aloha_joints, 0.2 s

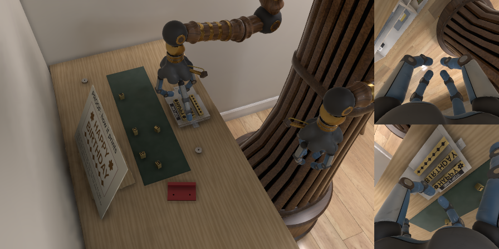R joints -18 -7 12 115 2 -107 10, 473 -210 890, 1 0 -100, 100 -6 1, 17, tips 0 -18 163, 141 0 161, 0 18 163, -142 0 160. L joints -5 -50 1 138 1 -87 94, 177 240 874, 0 0 -100, -1 -100 0, 34, tips 0 27 179, 27 0 179, 0 -27 178, -27 0 179. Torso joints 557. Base. Camera 826 638 1844, -27 -57 -78, -91 42 0
[-0.087, -0.871, 0.023, 2.400, 0.019, -1.526, 1.633, 0.17, 0.000, 0.027, 0.179, 0.027, 0.000, 0.179, 0.000, -0.027, 0.178, -0.027, 0.000, 0.179, -0.319, -0.127, 0.217, 2.005, 0.028, -1.874, 0.176, 0.09, 0.000, -0.018, 0.163, 0.141, 0.000, 0.161, 0.000, 0.018, 0.163, -0.142, 0.000, 0.160, 0.557, 0.000, 0.000, 0.000]

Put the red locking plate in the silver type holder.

[-0.087, -0.872, 0.023, 2.400, 0.019, -1.526, 1.633, 0.18, 0.000, 0.027, 0.179, 0.027, 0.000, 0.179, 0.000, -0.027, 0.179, -0.027, 0.000, 0.179, -0.319, -0.126, 0.218, 2.004, 0.027, -1.878, 0.175, 0.08, 0.000, -0.018, 0.163, 0.145, 0.000, 0.158, 0.000, 0.018, 0.163, -0.144, 0.000, 0.159, 0.557, 0.000, 0.000, 0.000]
